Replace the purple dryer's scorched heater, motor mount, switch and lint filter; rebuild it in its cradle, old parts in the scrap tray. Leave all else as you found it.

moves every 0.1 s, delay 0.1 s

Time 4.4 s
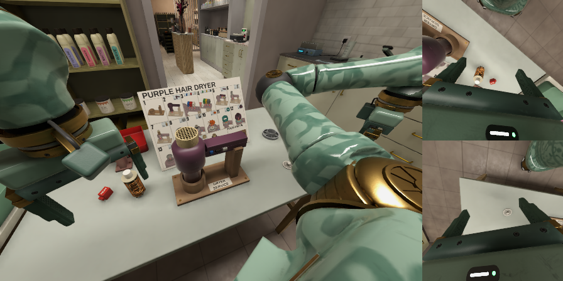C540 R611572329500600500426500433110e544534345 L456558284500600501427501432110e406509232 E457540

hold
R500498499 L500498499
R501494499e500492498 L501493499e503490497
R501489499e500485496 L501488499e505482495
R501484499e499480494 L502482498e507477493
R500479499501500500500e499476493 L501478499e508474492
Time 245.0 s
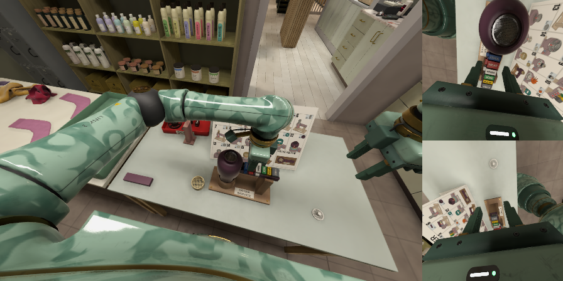C552 R590578291499600500478499402048e636531235 L534605311501600500524499597045e463553319 E512552

L458478502e461486509
L451482502499500501510e454490507
L447489502e449493504
L445495503e448497499
L445501502
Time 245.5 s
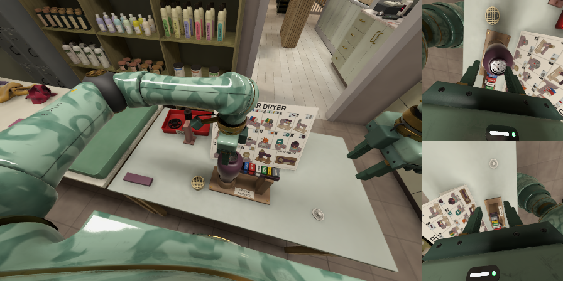C552 R590578291499600500478499402048e636531235 L511595312502600500524499597055e442546323 E512552

L445505502
L446509502
L446513502500499501500
L447516502
L449518502
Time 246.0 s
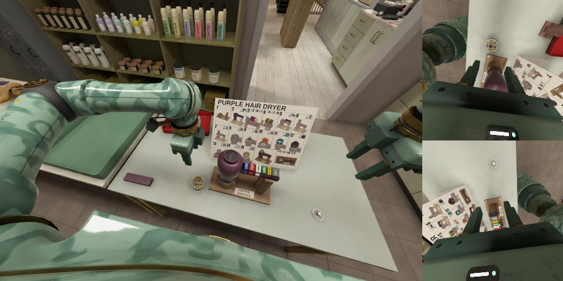C552 R590578291499600500478499402048e636531235 L480601314501600500523499597055e407549314 E512552

L450520502e452514467
L451523502e456512464
L452525502500500500500
L453526502
L455528502
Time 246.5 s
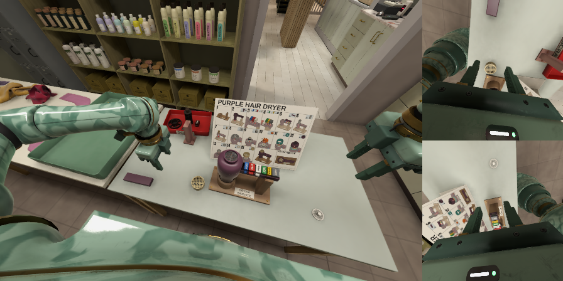C552 R590578291499600500478499402048e637531235 L456612315501600500523500597055e388553299 E512552

L456530502500499500500
L457531502
L458532502
L459534502
L461536502
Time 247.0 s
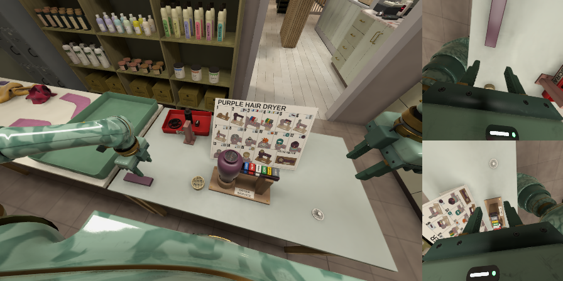C552 R590578291499600500478499402048e637531235 L431630317501600500523500597055e373551280 E512552

L464536502
L467535501
L475529501
L484523500
L492520500
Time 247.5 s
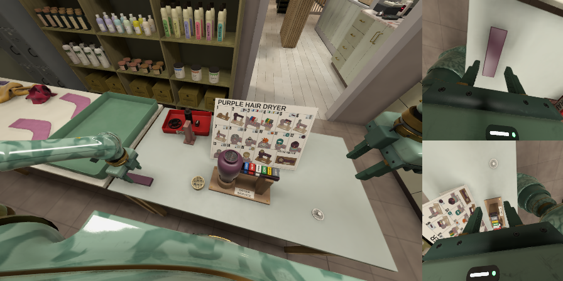C552 R590578291499600500478499402048e637531235 L416647317501600500523500597055e372552276 E512552

L497518500
L500510500
hold
hold
hold
hold
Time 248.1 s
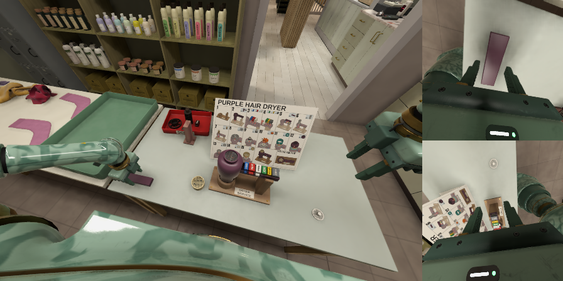C552 R590578291499600500478499402048e636531235 L415652317501600500523500597055e373554277 E512552

L500505500501499500500
L500511500501499501500
L501514499
L500513499
L500508499
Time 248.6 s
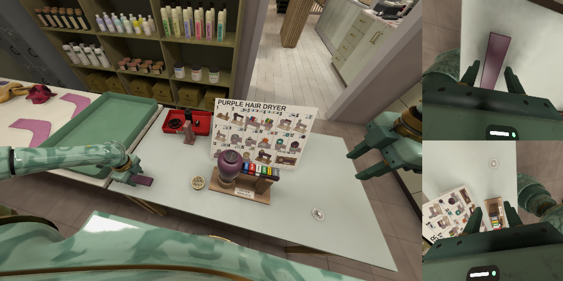C552 R590578291499600500478499402048e636531235 L415657317500600501522499598055e374557278 E512552

L500502500501500500500
hold
hold
hold
L499500500500500500460
L499500500500500500460
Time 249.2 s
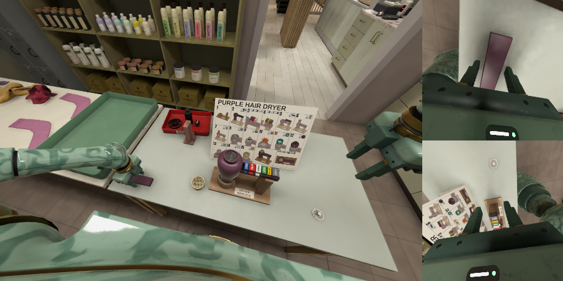C552 R590578291499600500478499402048e636531235 L415658317500600501522499598055e374558278 E512552

L500500499500500500460
L500500499500500500490
L500500500500500500490
L500500500500500500490
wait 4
L500492500
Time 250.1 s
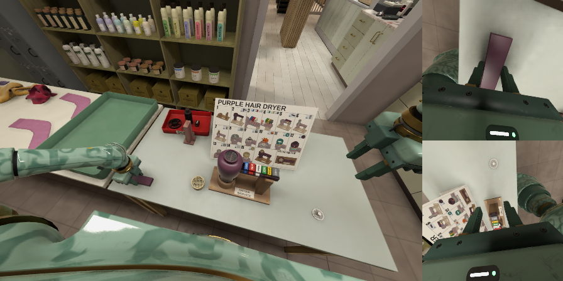C552 R590578291499600500478499402048e636531235 L415658317500600501522499598037e374558278 E512552

L501483500
L506478499
L514477497
L523471497
L532464496
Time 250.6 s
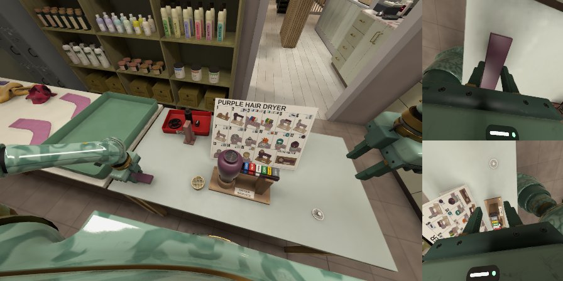C552 R590578291499600500478499402048e637531235 L419648317500600502522498598037e373554277 E512552

L537462494
L540463494
L542464494e512503521
L543465494
L544466493
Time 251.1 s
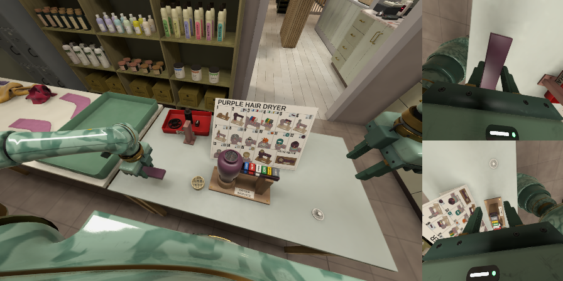C552 R590578291499600500478499402048e637531235 L442627314500600502521498598037e377554286 E512552

L545468493
L547470493
L547472493499501501500
L549473493
L550474493500500500500
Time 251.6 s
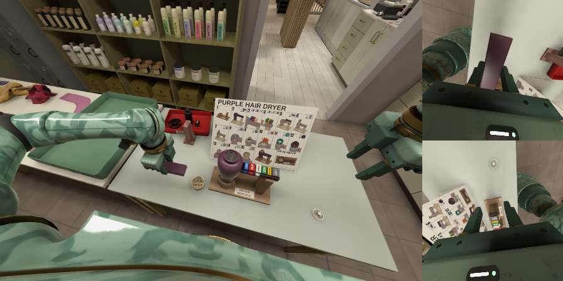C552 R590578291499600500478499402048e636531235 L467611310499600501522499597037e395556305 E512552

L550476493
L550478493
L552480492
L553483492
L553485492e556489515
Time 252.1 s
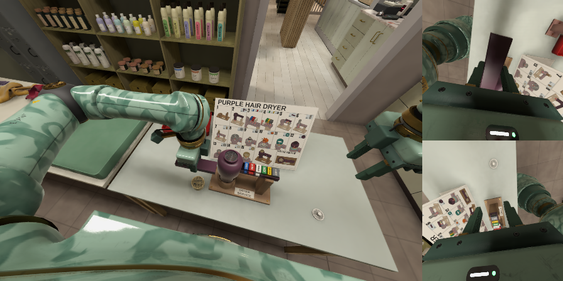C552 R590578291499600500478499402048e636531235 L495600306499600501522499598037e424549320 E512552

L554488492e557493509
L555491492e557495504
L556495492e557497499
L555500492e553500495
L554505493e552505490
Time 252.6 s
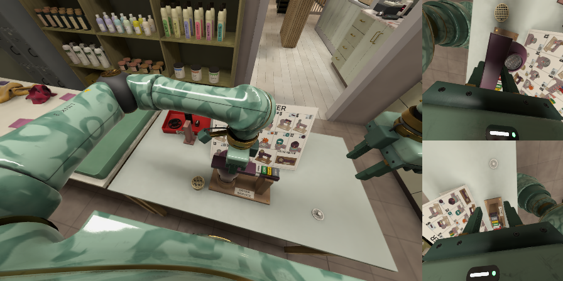C552 R590578291499600500478499402048e636531235 L521596302499600501522499598037e449546322 E512552

L549511494e546511487
L542516494e537515486
L529518496e525517488
L517519498
L507521500
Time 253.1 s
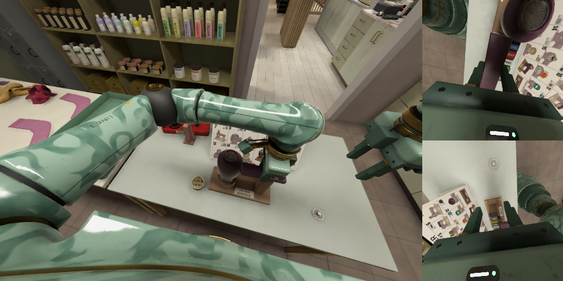C552 R590578291499600500478499402048e636531235 L542603299499600501522499598037e472550316 E512552

L502521500
L499514500
L499505500
hold
hold
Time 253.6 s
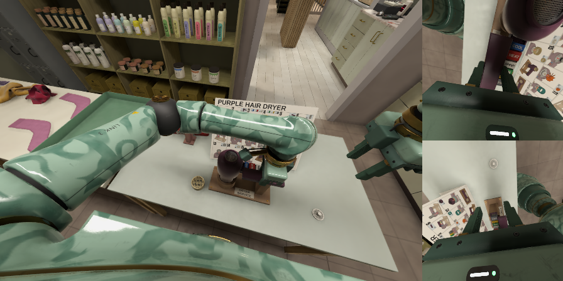C552 R590578291499600500478499402048e636531235 L543610299500600501522499598037e473556314 E512552

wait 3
L502500509
L505500518
L506501522499501500500
L505503519499502499500
L503505512500502499500
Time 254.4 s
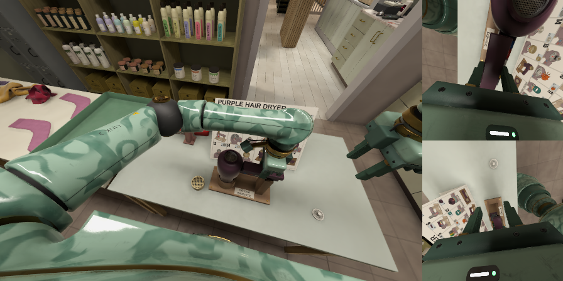C552 R590578291499600500478499402048e636531235 L546611307500600500523500597037e474557313 E512552

L502506506
L501507502
L500507500
L500504500
hold
